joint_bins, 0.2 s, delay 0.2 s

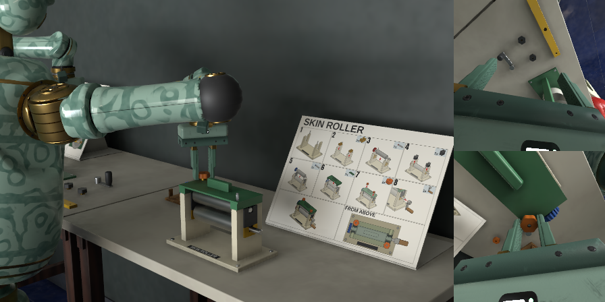R joints 113 59 -101 119 -117 104 146, 438 -260 160, 0 0 -100, -87 48 0, 27. L joints 140 66 -117 124 143 -108 134, 400 298 233, 0 -1 -100, -71 70 -1, 110. Torso joints 272. Base. Camera -496 -1299 547, 68 70 -23, 71 -70 -1

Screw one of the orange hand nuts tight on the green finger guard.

128 128 128 128 128 128 128 90 128 128 128 128 128 128 128 255 128 128 128 128
